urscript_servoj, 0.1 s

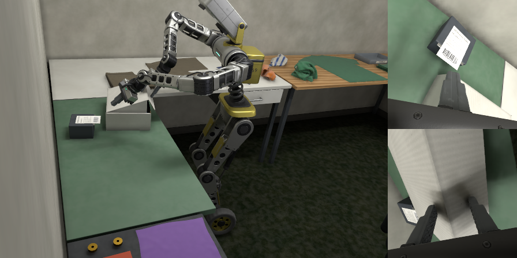R joints 114 1 -123 98 77 -58 12, 482 33 166, 51 1 -86, -86 -2 -51, 52. L joints 88 41 -98 82 63 -44 80, 655 191 179, 67 -17 -72, 25 -86 44, 0. Torso joints 431. Base. Camera 647 1633 895, -23 -83 -50, -97 20 11
servoj([1.9898, 0.0166, -2.1519, 1.7083, 1.3419, -1.0041, 0.2054]) # right
rq_move(133) # right
servoj([1.5398, 0.7075, -1.7081, 1.4301, 1.0935, -0.7608, 1.3991]) # left
rq_move(255) # left
set_torso([0.431])
set_base([0.000, 0.000, 0.0000])

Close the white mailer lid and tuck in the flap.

servoj([1.9871, 0.0154, -2.1547, 1.7062, 1.3361, -1.0017, 0.2079]) # right
rq_move(134) # right
servoj([1.4989, 0.5434, -1.6612, 1.1674, 1.3375, -0.7788, 1.2173]) # left
set_base([0.000, 0.000, -0.0001])
